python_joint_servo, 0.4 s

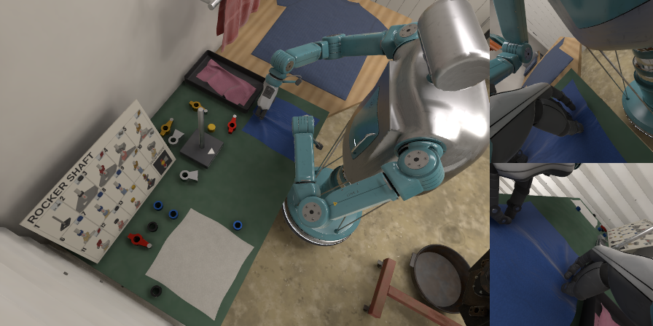R joints 51 27 -52 96 63 -68 -26, 490 -57 15, 5 -1 -100, 28 96 0, 1, tips 15 38 125, 21 62 125, 4 47 125. L joints 53 28 -70 116 70 -70 -32, 326 0 16, 5 -1 -100, 28 96 1, 15, tips 15 -33 126, 21 -79 126, 5 -46 126. Torso joints 305. Base. Camera 525 670 1012, -1 -44 -90, -97 -20 11
right.servo_j([0.887, 0.467, -0.905, 1.670, 1.094, -1.191, -0.451])
right.gripper.move(0.001)
right.move_thumb(0.015, 0.038, 0.125)
right.move_index(0.021, 0.062, 0.125)
right.move_middle(0.004, 0.047, 0.125)
left.servo_j([0.933, 0.492, -1.213, 2.025, 1.223, -1.214, -0.555])
left.gripper.move(0.015)
left.move_thumb(0.015, -0.033, 0.126)
left.move_index(0.021, -0.079, 0.126)
left.move_middle(0.005, -0.046, 0.126)
torso.move(0.305)
base.move(0.000, 0.000, 0.000)

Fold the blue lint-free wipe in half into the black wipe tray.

right.servo_j([0.886, 0.468, -0.906, 1.665, 1.094, -1.191, -0.455])
right.move_thumb(0.015, 0.046, 0.124)
right.move_index(0.021, 0.061, 0.125)
left.servo_j([0.927, 0.490, -1.216, 2.015, 1.223, -1.204, -0.566])
left.gripper.move(0.000)
left.move_thumb(0.015, -0.046, 0.124)
left.move_index(0.021, -0.078, 0.126)
